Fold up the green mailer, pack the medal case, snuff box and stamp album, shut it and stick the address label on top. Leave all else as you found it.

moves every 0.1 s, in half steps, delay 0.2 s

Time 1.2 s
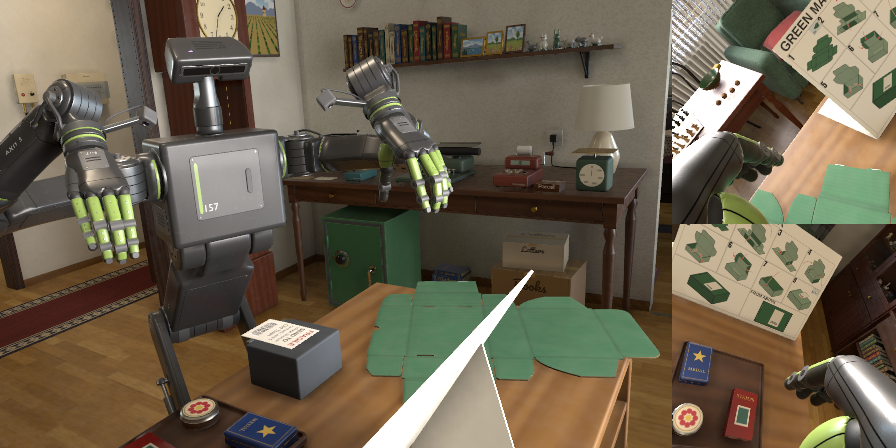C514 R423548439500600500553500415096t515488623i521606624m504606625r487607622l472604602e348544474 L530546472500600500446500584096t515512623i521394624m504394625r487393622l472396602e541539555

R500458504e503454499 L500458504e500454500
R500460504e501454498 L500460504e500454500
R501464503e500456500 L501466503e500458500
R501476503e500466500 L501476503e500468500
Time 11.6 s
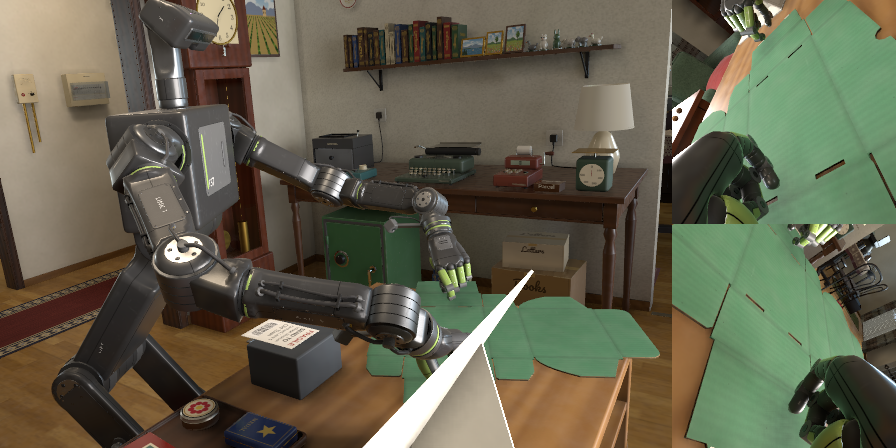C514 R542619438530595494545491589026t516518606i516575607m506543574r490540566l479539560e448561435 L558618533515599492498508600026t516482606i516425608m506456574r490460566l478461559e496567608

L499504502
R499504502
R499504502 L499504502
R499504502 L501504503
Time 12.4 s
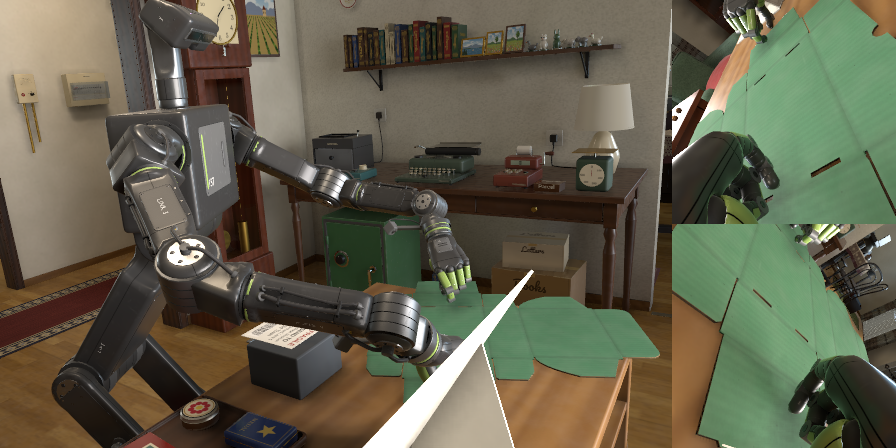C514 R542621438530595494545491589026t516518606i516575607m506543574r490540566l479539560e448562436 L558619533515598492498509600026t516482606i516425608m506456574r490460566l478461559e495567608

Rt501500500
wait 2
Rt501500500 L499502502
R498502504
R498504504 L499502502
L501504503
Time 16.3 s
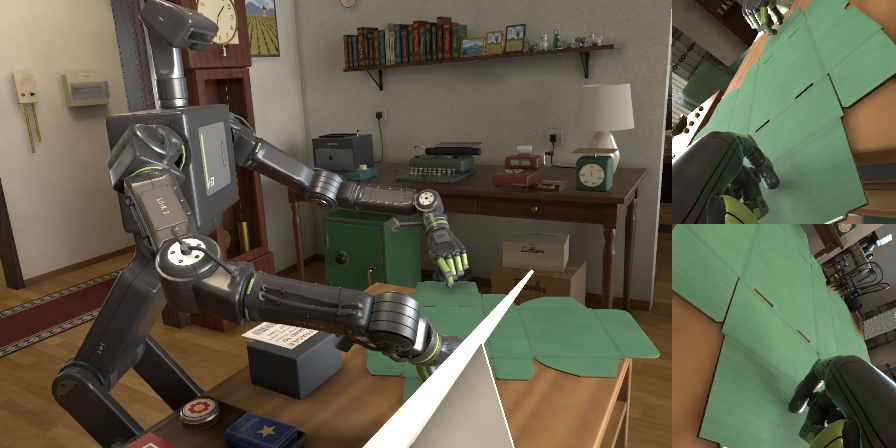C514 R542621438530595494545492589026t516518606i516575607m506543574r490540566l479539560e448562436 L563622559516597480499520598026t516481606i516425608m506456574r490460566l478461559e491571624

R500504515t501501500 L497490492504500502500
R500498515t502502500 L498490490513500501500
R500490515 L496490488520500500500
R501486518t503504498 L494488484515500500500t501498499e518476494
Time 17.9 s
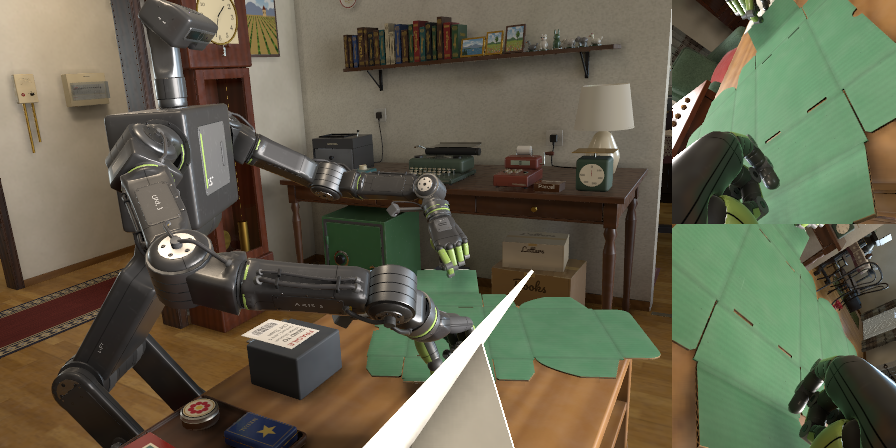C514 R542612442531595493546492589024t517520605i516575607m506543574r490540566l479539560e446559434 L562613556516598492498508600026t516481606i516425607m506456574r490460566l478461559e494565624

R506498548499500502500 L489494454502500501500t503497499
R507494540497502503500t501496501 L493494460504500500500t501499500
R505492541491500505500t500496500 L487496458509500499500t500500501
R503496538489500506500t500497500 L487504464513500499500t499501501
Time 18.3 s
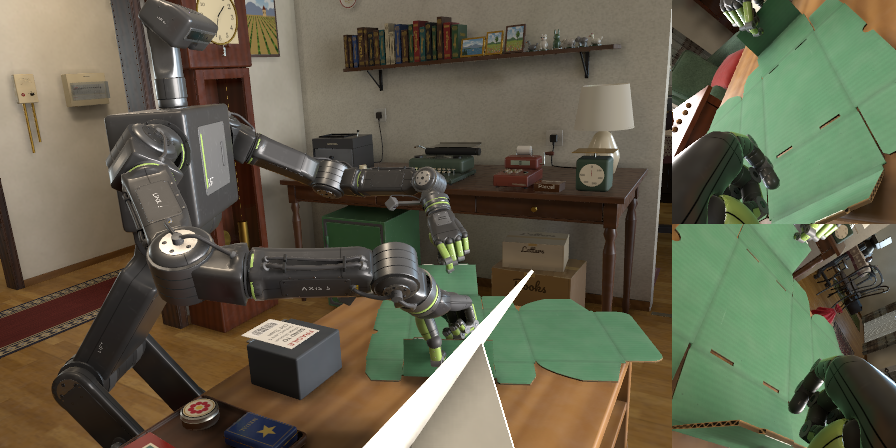C514 R544608450530595493545492589020t521524603i516575607m506543574r490540566l479539560e447558434 L561608548516599493498507600022t518478605i516425607m506456574r490460566l478461559e496563620

R502498527492500503500t499497500 L493502480509500499500t499502501
Rt499497500
Rt499498500 Lt499501501
Rt499498500 L497500501500500500500t499501501
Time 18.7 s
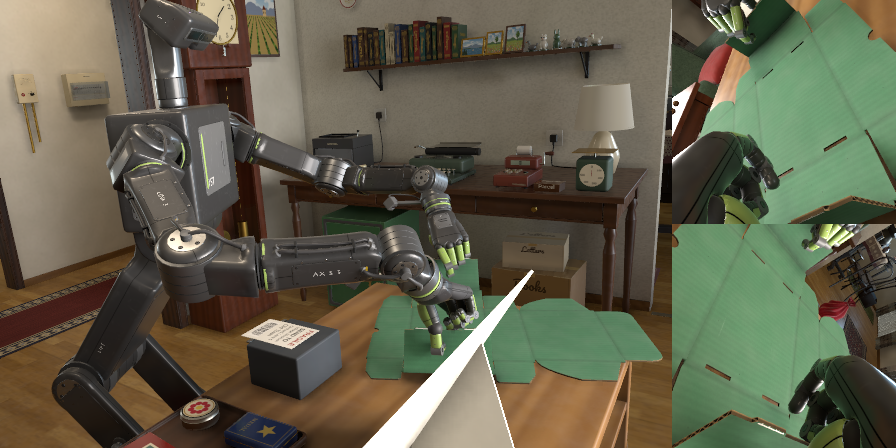C514 R545607456526596487545500589024t520520605i516575607m506544574r490540566l479539560e449557434 L560607541516599500498500600024t518479606i516425607m506456574r490460566l478461559e498561615

Lt499501501
Rt499499499
Rt499500499 Lt499500500
hold
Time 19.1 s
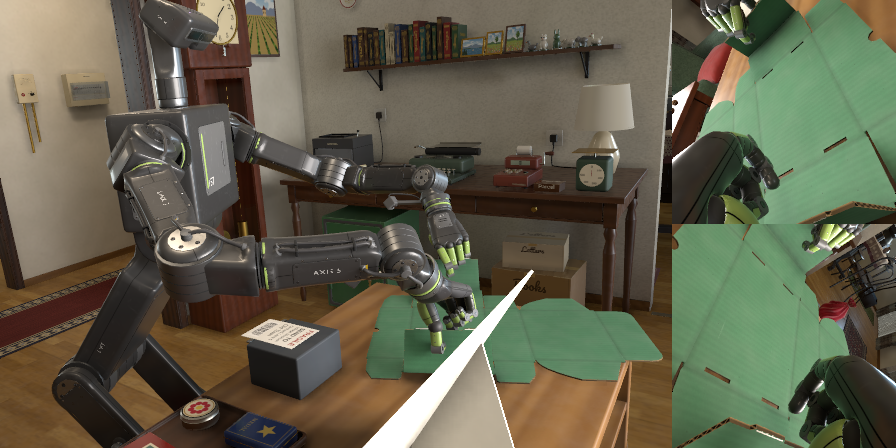C514 R545607457526596487545500589027t519518606i516575607m506544574r490540566l479539560e449557434 L560607541516599500498500600026t516481607i516425607m506456574r490460566l478461559e498561615

hold
R489500521 L485502520
R479500539 L473502539500498500500t500500499
R473500549500498500500e489494491 L467502549
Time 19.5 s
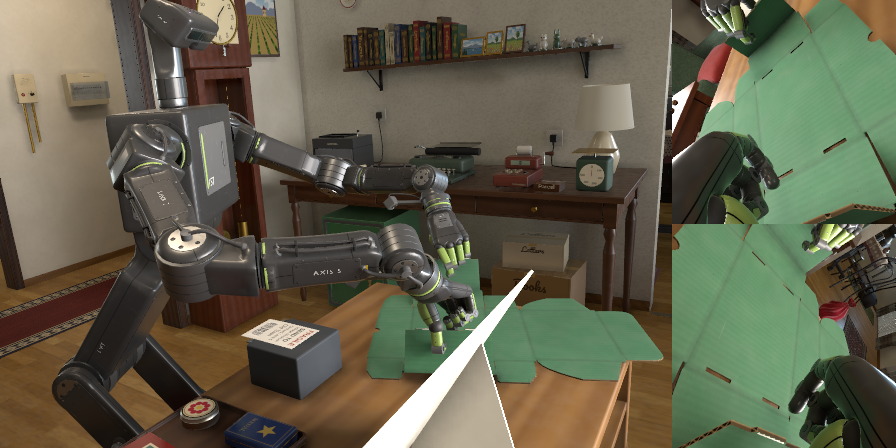C514 R545607457526596487545500589027t518518606i516575607m506544574r490540566l479539560e449557434 L560607541516599500498500600026t516482607i516425607m506456574r490460566l478461559e498561615

R471500549t501500499 L466500551500498500500t501499499
R472500547500498500500 L467502549t502499499
R474502548 L467502547500496500500t502499500
R474502548499498502500t501500499 L467502547
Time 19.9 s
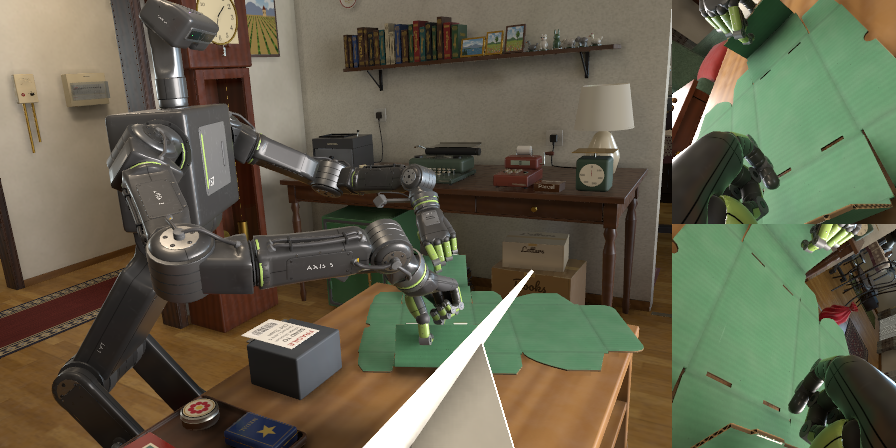C514 R540607466527595487544500590026t518518606i516575607m506544574r490540566l479539560e446557432 L553607550516599500497500600026t516482606i516425607m506456574r490460566l478461559e494564627

R474502548 L467502547499498502500t501500500
R474502548500498500500 L467502547499498502500t500499500
R474502548 L467502549t499500500e477492549
R473502549500496500500 L467500549502498501500
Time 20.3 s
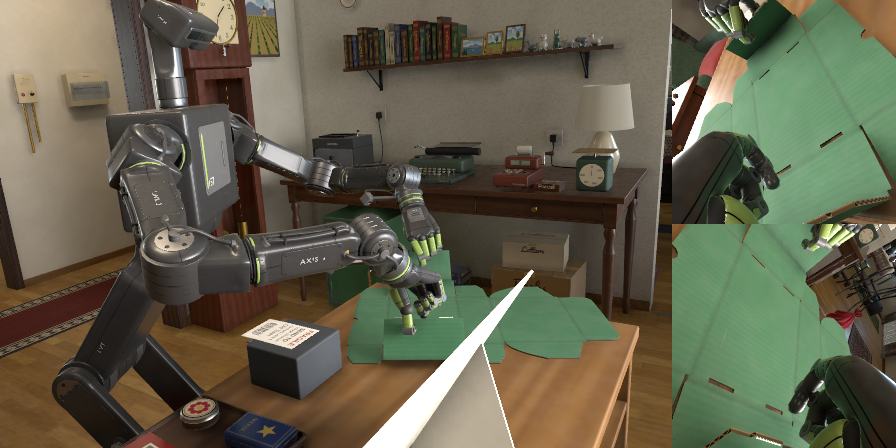C514 R535607476526596487543500590026t519518606i516575607m506544574r490540566l479539560e444557432 L547607560516599501495500600026t517481606i516425607m506456574r490460566l478461559e489566638

R474500548 L467500547
R474502548500498500500 L467502547500498500500
R474502548500498500500 L467502547
R474500546 L470502546500498500500
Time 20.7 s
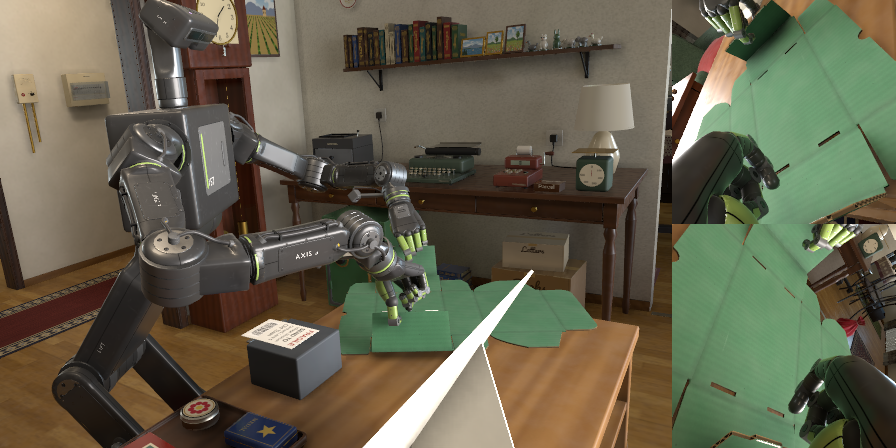C514 R529607486527596488541500591026t519519606i516575607m506544574r490540566l479539560e444558432 L540607571516599501494500600026t516482607i516425607m506456574r490460566l478461559e483564649

R477500538500498500500 L473502539
R486502522 L482502523499498502500
R494502508
hold
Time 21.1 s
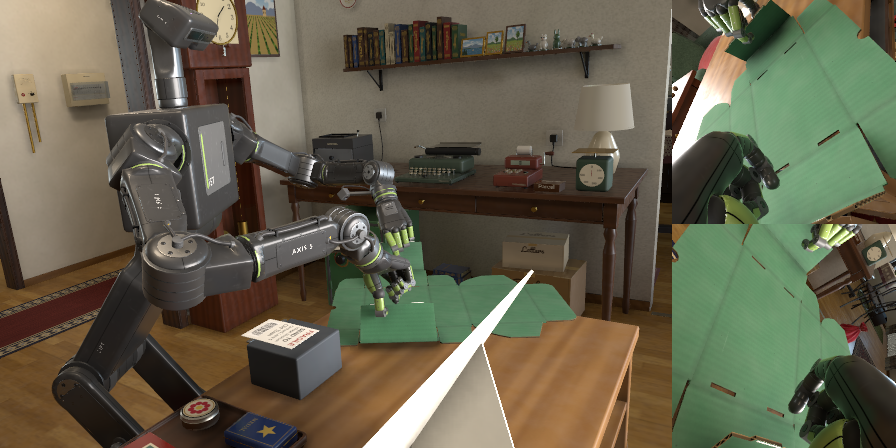C514 R524607495527596488540500592026t519519606i516575607m506544574r490540566l479539560e444560433 L533607580516599501492500600026t516482607i516425607m506456574r490460566l478461559e475563659

Lt500499499
hold
hold
Lt501499500
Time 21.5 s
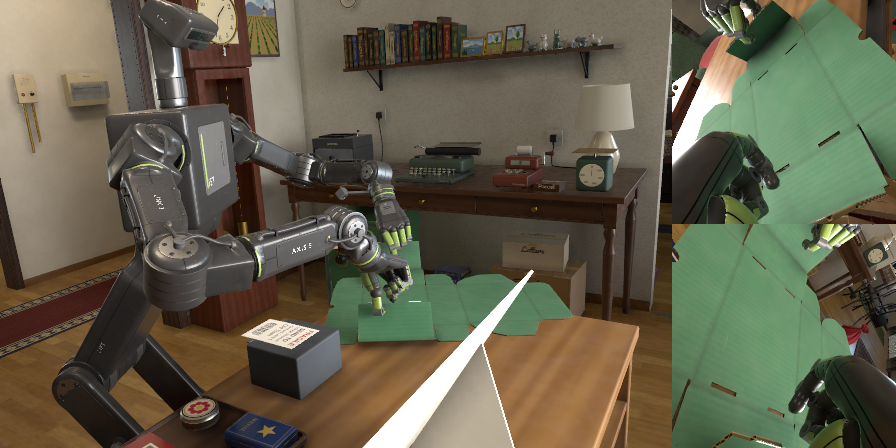C514 R524607496527596488539500592026t519519606i516575607m506544574r490540566l479539560e444560433 L533607581515599501492500600026t516482606i516425607m506456574r490460566l478461559e475563660

R498502499t498499500i501495500 Lt500501500i501505500
R497504497497498501500t497499500 L499504497503500499500
R498506495i501495500 L498506495504500500500t499501500i500505500
R498508495497496503500t499500500i500496500 L498506495504500500500i500505500
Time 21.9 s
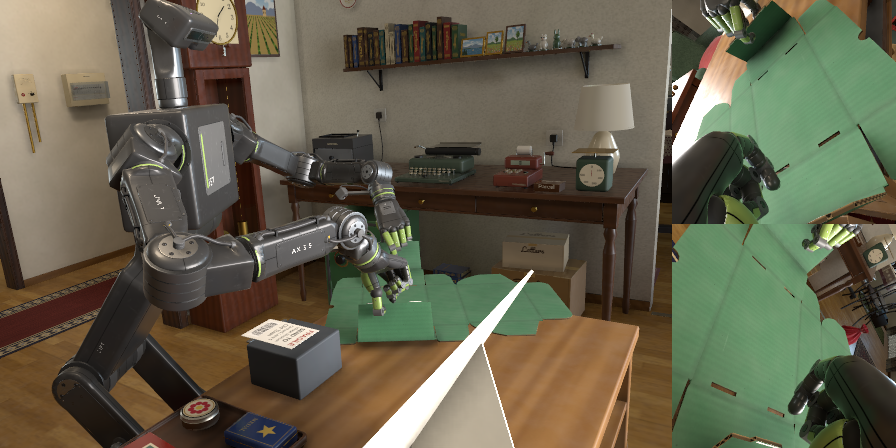C514 R524607496527596488539500592025t518518606i517572607m506544574r490540566l479539560e444560433 L533607581515599501492500600025t517482606i517427607m506456574r490460566l478461559e475563660

R496508494497496503500i500496500 L497506497504500500500i500505500
R497506492497496503500i500496500 L497506497504500500500i501505500
R497506492497496503500i500496500 L496506494504500500500i500505500
R499506493497496501500i500496500 L496506494504500502500i500505500
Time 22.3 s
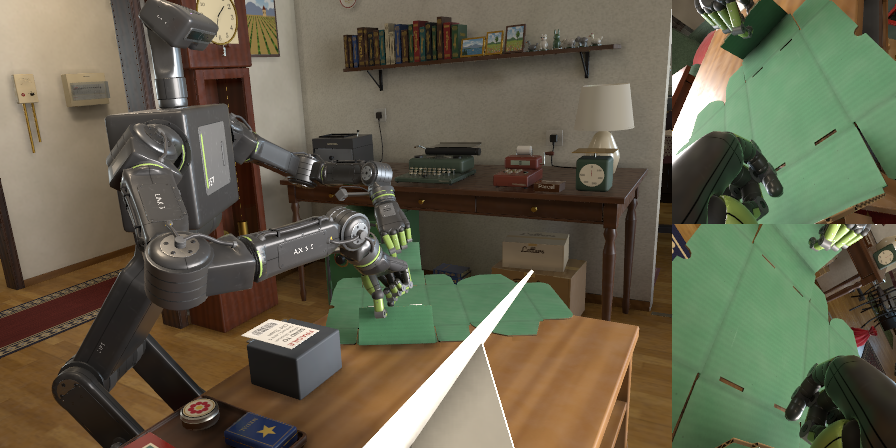C514 R523608495525596486537504593023t516518606i517567607m506543574r490540566l479539560e445560433 L533609581516599505492497600023t516482606i517434608m506456574r490460566l478461559e476563658

R498506495497496501500i500496500 L498506495504500502500i500505500
R496506494497496503500i500495500 L498508495504500500500i500505500
R496506494497496503500i500495500 L498508495504500500500i500505500
R499506493497498503500i501495500 L496506494504500500500i500505500
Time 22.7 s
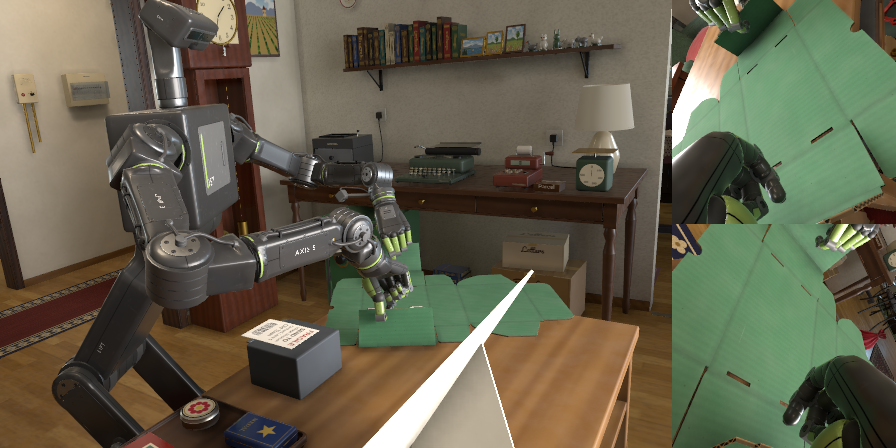C514 R523609493524596485533506594020t516518606i518562608m506543574r490540566l479539560e445559433 L533610580515599507492494599020t516483606i518439608m506457574r490460566l478461559e477563657

R499508493497498503500i501495500 L497506497504500500500i500505500
R496508494497496503500i501495500 L497506497i500505500
R495506496i500495500 L498506495503500499500t500499500i500501499
Ri499500500 Lt500497500i500502498m500500499r500500499l500500499
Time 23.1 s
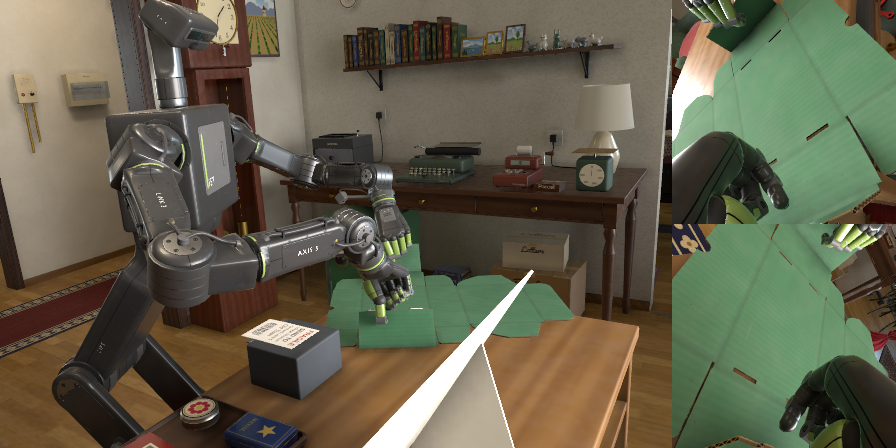C514 R523610491522596483531510595017t516518606i519556608m506543574r490540566l479539560e446559433 L532611579515598511492491599017t516483606i519445608m506457574r490460566l478461559e478564656

Rt500503500i500499499m500500499l500500499 Lt501494499i501503497m500500497r500500497l501500497
R498502499t501506499i501497497m500500497r500500497l500500497 Lt501493498i501505497
Rt501507499i501495497l501500497 Lt501495499m500500497r500500497l501499497
Rm500500497r500500497l501501497 Lt501494499i501505499m500500497r500500497l501499498
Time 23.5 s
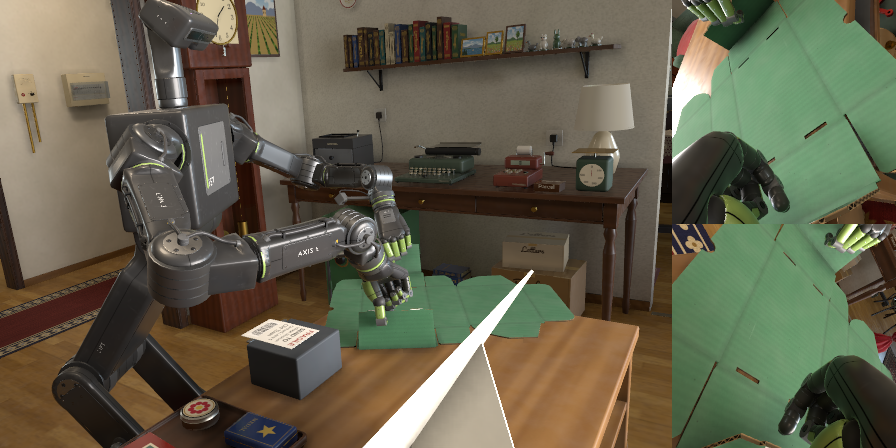C514 R523611491522596483530510595014t516519606i519553607m506543574r490540566l479539559e446559433 L532611578515598511492490599011t516479606i519448606m506457572r490460564l479461557e478564655

R499502502500498500500t501506499i501495499m500500497r500500497l501501497 Lt501495499m500500497r500500497l500500498
Rt501505499i501495499m500500497r500500497 Lt501495499i501504499m500500497r500500497l500500498
Rt500505499i500495499m500500497r500500497l500500498 Lt501494499i501505498m500500497r500500497l500500498
Rt500506498i500495498m500500497r500501497l500500498 Lt500494499m500500497l500499498
